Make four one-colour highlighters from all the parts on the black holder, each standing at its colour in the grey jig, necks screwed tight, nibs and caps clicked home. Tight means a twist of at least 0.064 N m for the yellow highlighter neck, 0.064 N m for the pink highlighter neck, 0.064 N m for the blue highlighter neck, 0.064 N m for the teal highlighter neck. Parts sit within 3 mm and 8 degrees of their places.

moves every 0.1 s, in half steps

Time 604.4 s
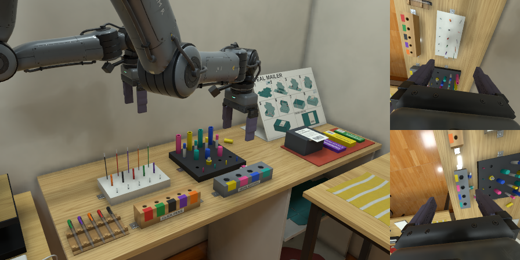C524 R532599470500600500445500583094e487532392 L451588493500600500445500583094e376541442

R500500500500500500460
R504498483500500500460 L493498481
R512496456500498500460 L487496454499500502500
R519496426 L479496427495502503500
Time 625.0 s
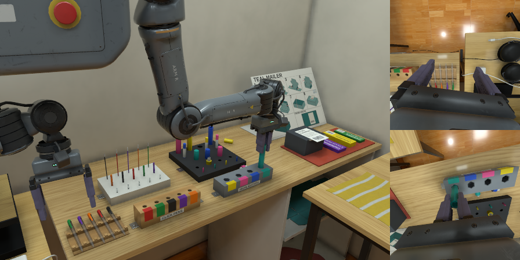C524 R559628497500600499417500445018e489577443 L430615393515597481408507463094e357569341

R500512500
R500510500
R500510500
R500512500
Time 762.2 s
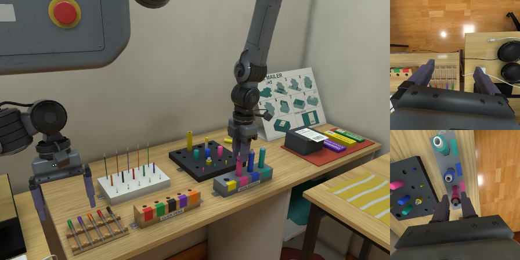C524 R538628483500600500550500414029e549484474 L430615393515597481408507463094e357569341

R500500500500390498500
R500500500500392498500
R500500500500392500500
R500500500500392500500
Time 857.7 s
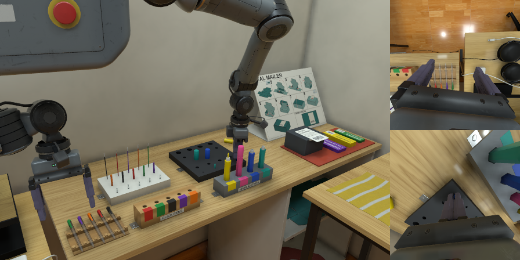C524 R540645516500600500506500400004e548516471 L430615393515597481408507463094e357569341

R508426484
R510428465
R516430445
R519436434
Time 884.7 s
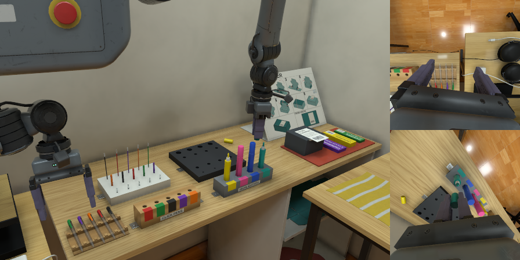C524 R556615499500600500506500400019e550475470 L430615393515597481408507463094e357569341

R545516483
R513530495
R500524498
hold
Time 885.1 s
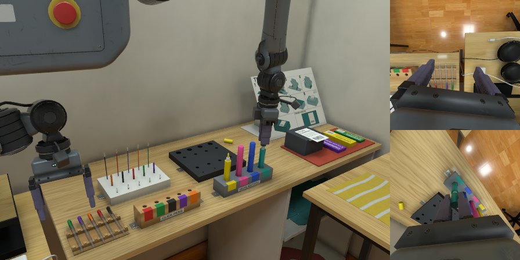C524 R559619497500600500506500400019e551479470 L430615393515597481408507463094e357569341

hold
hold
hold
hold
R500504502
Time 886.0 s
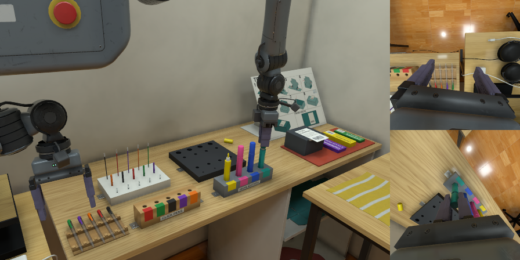C524 R559622497500600500506500400019e551481470 L430615393515597481408507463094e357569341

R500510500
R500506502
hold
hold
R500508500
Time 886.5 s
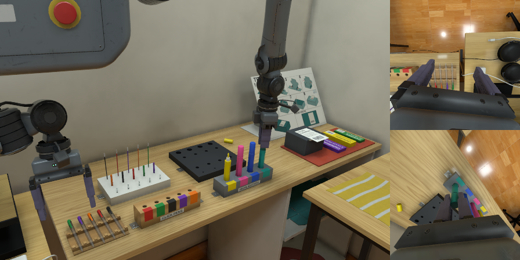C524 R559623497500600500506500400019e551482470 L430615393515597481408507463094e357569341

R500516500
R500522498
R497526497
hold
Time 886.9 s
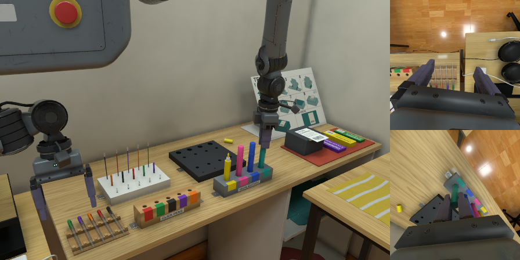C524 R560623498500600500506500400019e552484469 L430615394515597481408507463094e357569341

hold
hold
hold
R495508497
R495502497502500501513
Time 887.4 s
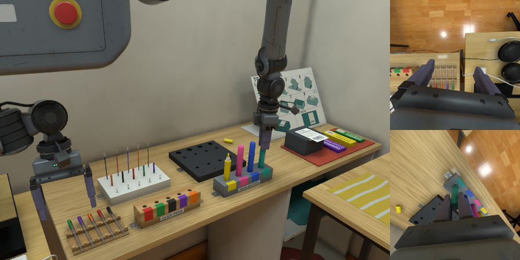C524 R560624498501600500506499400019e552484470 L430615394515597481408507463094e357569341

hold
hold
hold
R498500500
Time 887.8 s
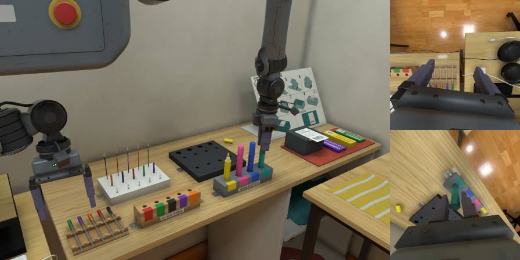C524 R559624497500600500506500400032e552484469 L430615393515597481408507463094e357569341

hold
hold
hold
R500466500500500500504
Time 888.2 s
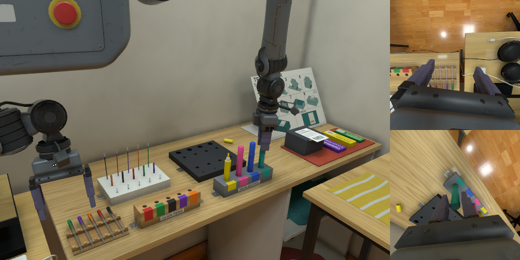C524 R559624497500600500506500400032e552484469 L430615393515597481408507463094e357569341

R499436504500502500500
R492442535500510500500
R478468563498520500500
R469494585498526500500
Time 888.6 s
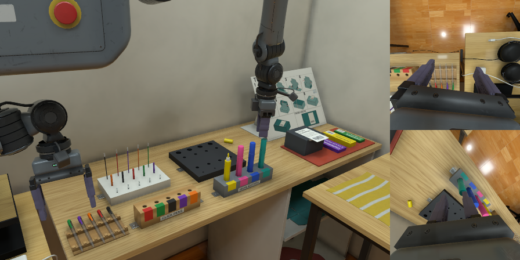C524 R558614502500600500501500400036e550476470 L430615393515597481408507463094e357569341

R465512597500524500500
R464520601500524500500
R466520600500524498500
R469522596500524498500
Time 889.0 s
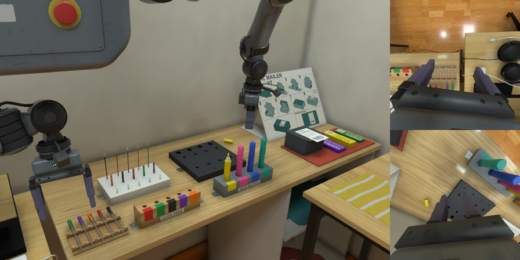C524 R550616527500600500480500402036e552497471 L430615393515597481408507463094e357569341

R471528585500522500500
R475534561500518500500
R484532537500514498500
R495520514
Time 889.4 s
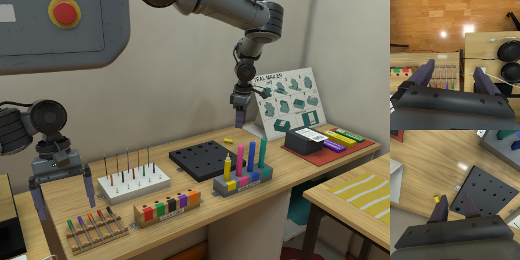C524 R544623541500600500466500406036e544520476 L430615394515597481408507463094e357569341

hold
R502502500500500500500
hold
hold
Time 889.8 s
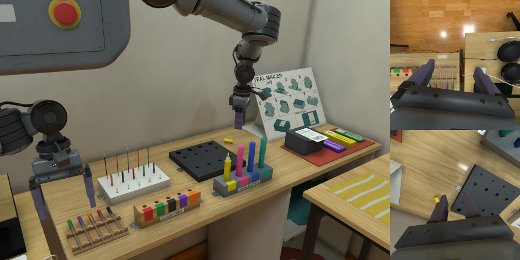C524 R544624541500600500465500406036e543521476 L430615393515597481408507463094e357569341

hold
R503498497 B500500501
R508498492500502500500 B501500503
R513500487 B502500505
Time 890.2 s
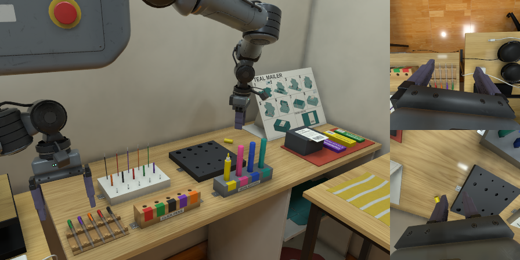C524 R544624541500600500465500406036e543520476 L430615394515597481408507462094e357569341

R517502484500502500500 B503500507
R522500478500504500500 B504500509
R527500473500506500500 B505500511
R530498470500506500500 B506500512
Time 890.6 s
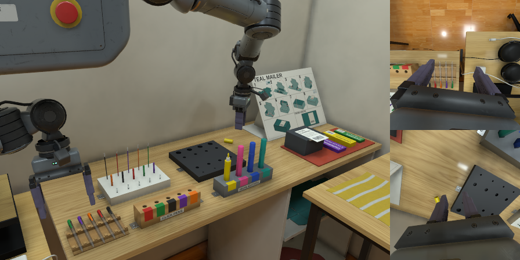C524 R544624541500600500464500407036e544517478 L429615396516597481409507459094e358569340

R533500465500506500500 B506500514
R538500462500506500500 B506501516
R541500457500506500500 B507501517
R543500455500506500500 B508501519
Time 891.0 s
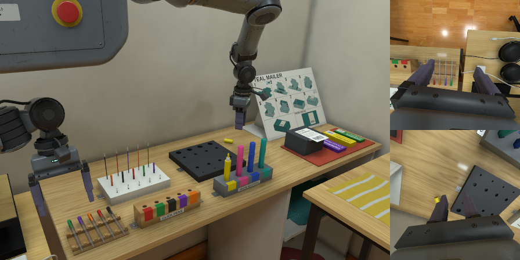C524 R544624540500600499465500406036e543507483 L427615398517597482411507455094e360569340

R547500454502508500500 B509501520
R550500449502508500500 B509500521
R551500445500508500500 B509500522
R553498444500510500500 B509500522
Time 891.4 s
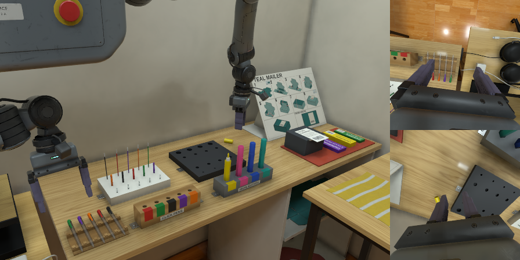C524 R544624541501600500465500406036e535493496 L425615402518597483414507449094e361569339

R553498444500510502500 B510500523
R552500442500508502500 B510500523
R552500442500508500500 B510501523
R554500440500510500500 B510501523
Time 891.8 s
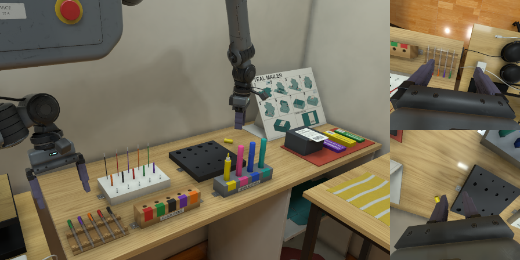C524 R544624541500600500465500406036e525487508 L423615406519597485418507444094e364569339

R552500440500510500500 B510500524
R553500444500508500500 B510500523
R553500446500508500500 B509500522
R549502445500508500500 B509500522
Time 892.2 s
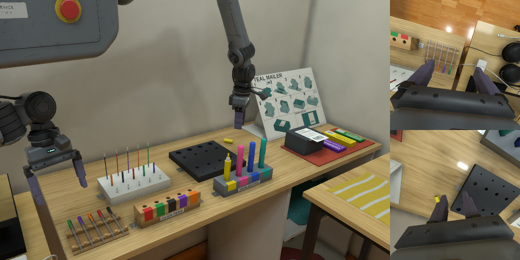C524 R544624541500600500465500406036e515486518 L420615410520597486422507437094e366569338

R547502446500508500500 B509500521
R544500453500508500500 B509500520
R543500455500508500500 B508500518
R541500457500508500500 B507500517
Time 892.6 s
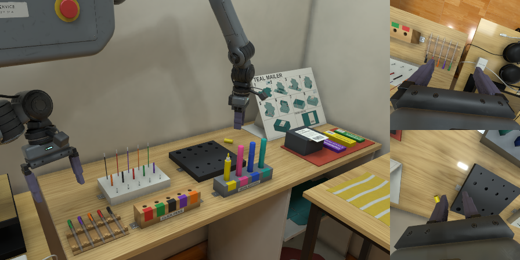C524 R543624541500600500465500406036e507488525 L418615413521597487426507433094e368569338

R538500462500506500500 B506500516
R533500465500504500500 B506500515
R528500469500504500500 B506500513
R525500474500504500500 B505500511
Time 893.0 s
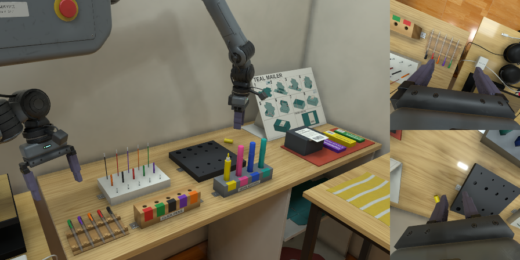C524 R543624541500600500466500406036e502490530 L416615415521597488429507430094e369569338

R522500478500504500500 B504500509
R517500484 B503500507
R512500489500502500500 B502500505
R506500492
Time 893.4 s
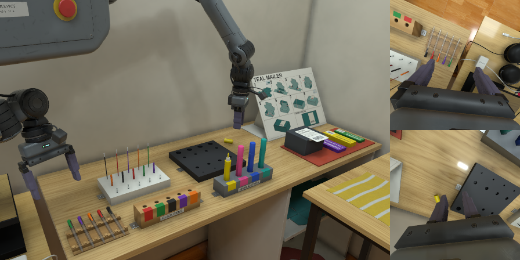C524 R543624542500600500466500406036e499492533 L415615416522597489431507428094e370569338

R503500495
hold
hold
R499502504
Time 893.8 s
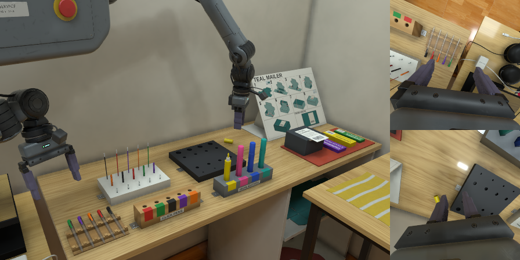C524 R543624541500600500466500406036e499492533 L415615416522597489431507428094e370569338

R496514519
R491528541
R488546560
R485560574
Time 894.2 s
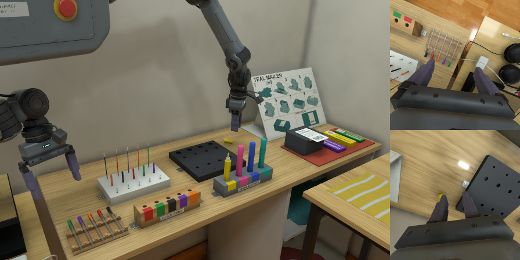C524 R541632551500600500466500406036e500497531 L415615416522597489431507428094e370569338

R484566578
R484564578
R488554560
R493540539
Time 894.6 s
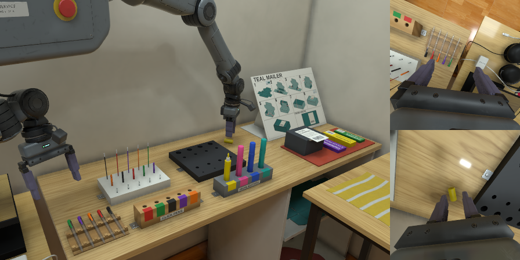C524 R538644566500600499466499406036e501516527 L415615416521597489431507428094e370569338

R496520519
hold
R500500502
hold
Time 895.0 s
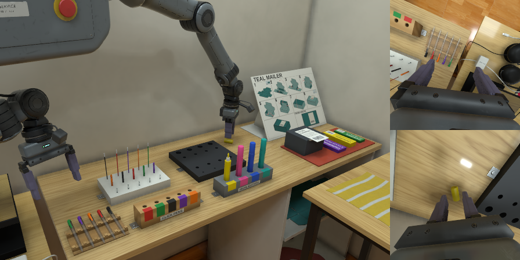C524 R538646568500600500466500406036e499520527 L415615416522597489431507428094e370569338

R500504498
R501514498500502500500
R502528500
R500536498
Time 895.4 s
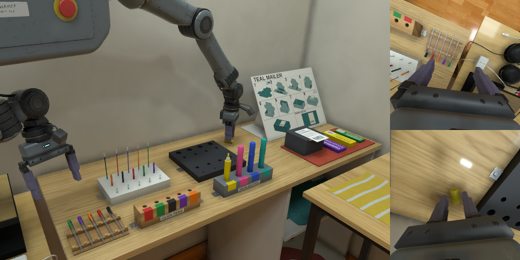C524 R538649567500600500465500406036e498525525 L415615416522597489431507428094e370569338

R500534500
R500522500502500500500
R500510500
R502504501
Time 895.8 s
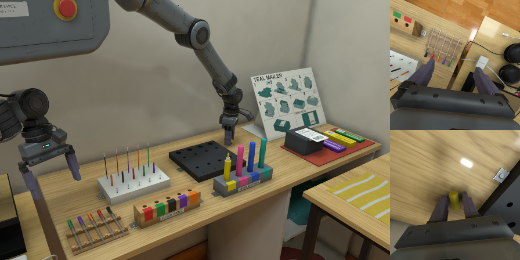C524 R538654567500600500465500406036e496533523 L415615416522597489431507428094e370569338

hold
hold
R500500500500500500464
hold
hold
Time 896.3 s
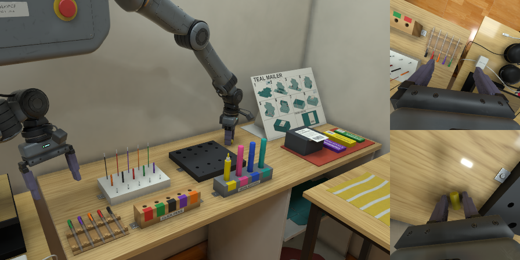C524 R538655568500600501465500406036e495534522 L415615416522597489431507428094e370569338

hold
hold
hold
hold
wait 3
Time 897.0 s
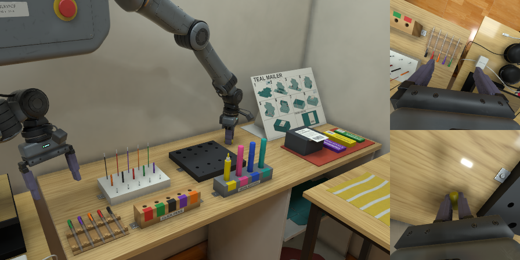C524 R538655567500600501465500406018e495534522 L415615416522597489431507428094e370569338

R502488500
R501476494498502499500
R498464464482510492500
R492458424466520486500
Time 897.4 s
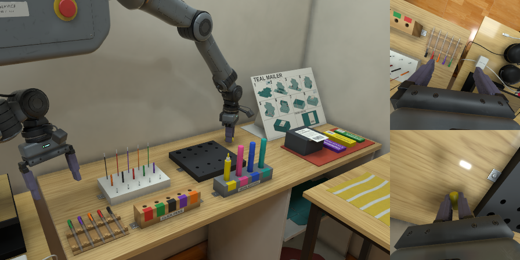C524 R538651566501600498463499407018e498524526 L415615416522597489431507428094e370569338

R490454396458524477500
R488452381453526474500
R487450378452526472500
R487450378453524468500
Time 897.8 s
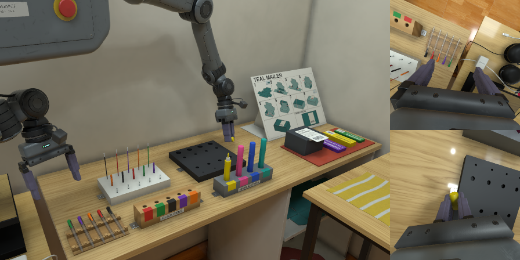C524 R536640540516591462443478421018e498512531 L415615416522597489431507428094e370569338

R488448380455522465500
R486448380454522464500
R484446382456520461500
R483446383458518461500
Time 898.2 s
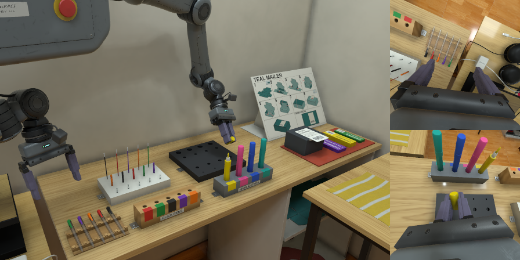C524 R533628514530567432424474440018e496514532 L415615416522597489431507428094e370569338

R485446384459516458500
R485446384459514456500
R483444385459512456500e473554498
R484448389459510456500e459560501
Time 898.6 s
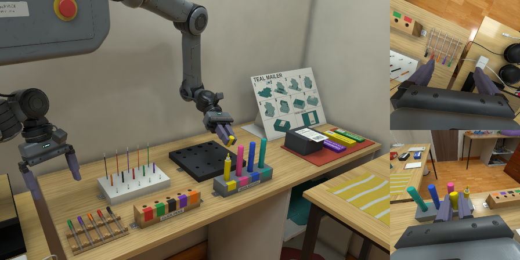C524 R530616488538532413412485456018e493523531 L415615416522597489431507428094e370569338

R485470411463506457500e438584500
R488492433466504461500e417606489
R492514465480500476500e424592483
R498528490494498491500e449560483
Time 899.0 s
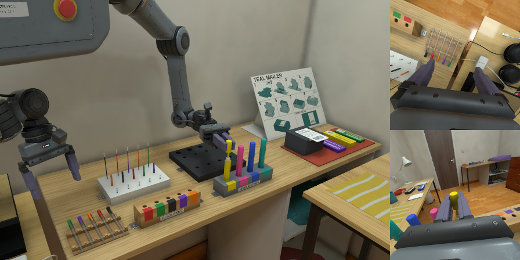C524 R527613473540501408408499460018e478542529 L415615415521597488431507428094e370569338

R502522501e475532490
R502510501e491512496
Re498502500
hold
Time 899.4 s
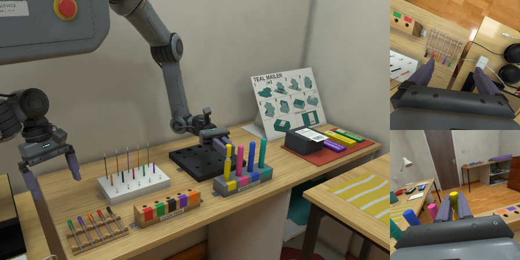C524 R528616474540500408408500460018e474546527 L415615416522597489431507428094e370569338

R500500500
R502500500
R504502499
R502506500
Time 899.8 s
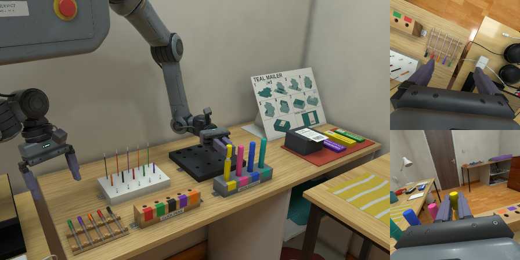C524 R528617474540500408408500460018e474546527 L415615416522597489431507428094e370569338

R500510500e487512497
R500512500e485512497
R500512502
R500510500
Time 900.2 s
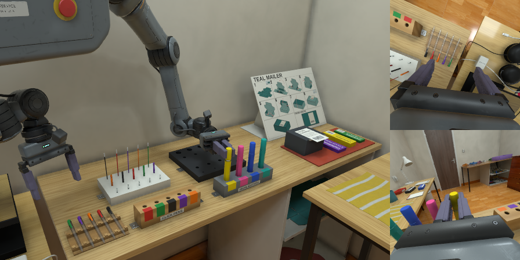C524 R528619474540500408408500460018e472549526 L415615416522597489431507428094e370569338

R500510500
hold
R500502500
hold
hold
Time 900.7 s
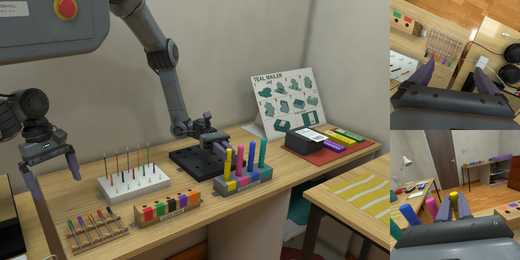C524 R528620474540500408408500460018e471551525 L415615416522597489431507428094e370569338

R500506500
R500512500
R498516499
R498518499
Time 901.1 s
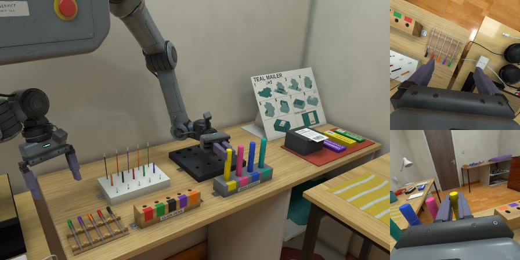C524 R528620474540499408408500460018e469553523 L415615416522597489431507428094e370569338

hold
R498516500
hold
hold
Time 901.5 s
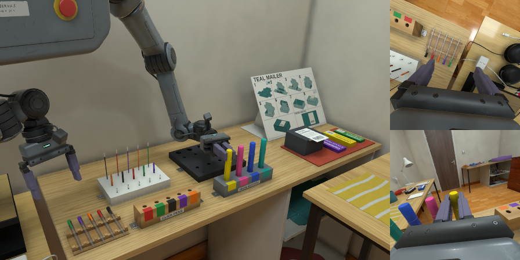C524 R528621474540498408408500460018e469554522 L415615416522597489431507428094e370569338

hold
R498506500
R496500501504500501513
R498498500
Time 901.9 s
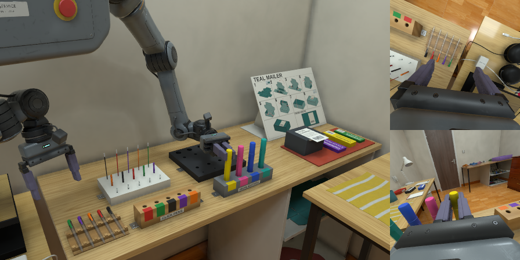C524 R528621473540499408408500460018e470553523 L415615416522597489431507428094e370569338

hold
hold
hold
hold
